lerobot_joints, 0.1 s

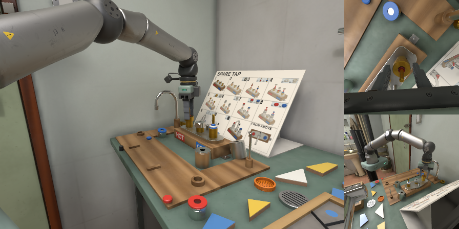R joints -13 62 -24 49 22 73 70, 740 36 102, 0 0 -100, 97 24 0, 45. Torso joints 461. Base. Camera 76 -345 285, 80 56 -23, 56 -82 -4
{"j1.pos": -12.6, "j2.pos": 61.9, "j3.pos": -24.3, "j4.pos": 49.2, "j5.pos": 22.3, "j6.pos": 72.6, "j7.pos": 69.7, "grip.pos": 41, "t1.pos": 461.1, "forward.pos": 0.0, "left.pos": 0.0, "turn_left.pos": 0.0}

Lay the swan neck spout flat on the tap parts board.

{"j1.pos": -12.4, "j2.pos": 60.4, "j3.pos": -24.5, "j4.pos": 47.6, "j5.pos": 21.8, "j6.pos": 75.5, "j7.pos": 70.3, "grip.pos": 41, "t1.pos": 461.1, "forward.pos": -0.1, "left.pos": -0.2, "turn_left.pos": 0.0}
